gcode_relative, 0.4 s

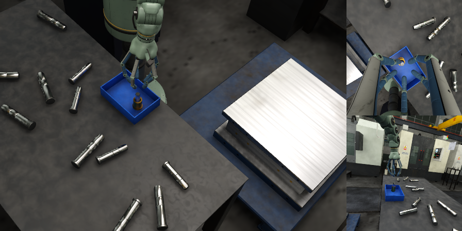R 482 -398 171, 6 -19 -98, -100 -8 -4, 43, tips 0 -28 192, 26 -9 191, 16 22 192, -16 23 191, -26 -9 192. Camera 1151 -1016 1330, -34 44 -83, 70 71 9

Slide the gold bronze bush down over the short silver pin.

M2
